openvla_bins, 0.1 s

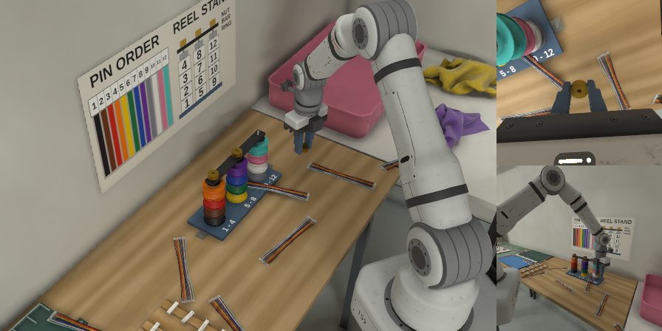R 146 -50 1566, -1 75 66, 77 -42 48, 25. Base. Camera 1896, 1 -75 -66

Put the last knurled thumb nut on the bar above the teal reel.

123 124 125 128 117 118 44 128 128 128
